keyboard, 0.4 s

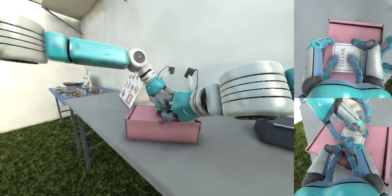R 72 121 316, -36 43 82, 63 77 -13, 11, tips 0 -8 124, 11 0 124, 0 16 126, -12 0 123. L 91 127 388, 61 79 1, 57 -43 -70, 47, tips 0 33 123, 33 0 123, 0 -27 122, -28 0 122. Base. Head 10 14. Camera 227, 0 25 97, 100 0 0

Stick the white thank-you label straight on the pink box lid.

R> a1 r1 s7 x3 thumb 0 -4 0 index 2 0 0 middle 0 2 -2 ring -6 0 1 L> z17 middle 0 -5 0 ring -4 0 0
